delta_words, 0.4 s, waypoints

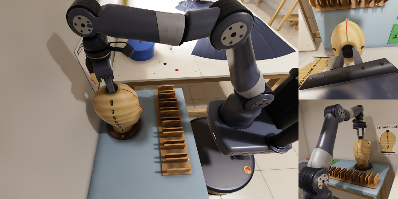R -148 362 349, 0 100 0, 27 0 -96, 28. Base. Camera 627, -3 79 61, 100 3 0

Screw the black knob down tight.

R right 0 tipaway 0 open 10 B500500500
